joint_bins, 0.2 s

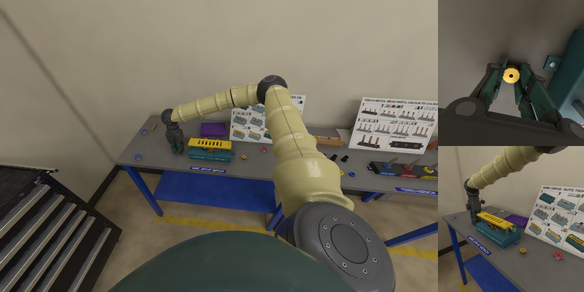R joints 95 42 66 95 -87 -69 -81, 786 -221 22, -1 0 -100, -74 -67 0, 25. Torso joints 701. Base. Head -35 45. Camera 116 -47 702, 58 -41 -71, -57 -82 0

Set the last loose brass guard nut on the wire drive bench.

128 128 128 129 128 129 129 88 128 128 128 128 128 128
